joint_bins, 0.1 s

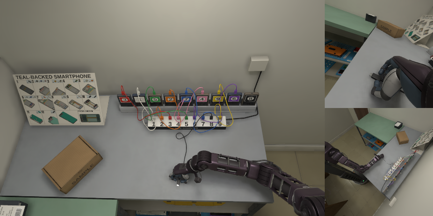R joints 4 37 14 85 51 -58 10, 480 -401 -2, 13 35 -93, 93 -36 0, 9, tips 14 24 90, 15 55 92, 5 36 62, -8 34 55, -18 33 50. Torso joints 725. Base. Camera 478 -51 1240, 4 -52 -85, -99 7 -8

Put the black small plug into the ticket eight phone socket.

128 127 128 128 127 129 129 29 128 128 128 128 128 128 128 128 128 128 128 128 128 128 128 128 128 128 128
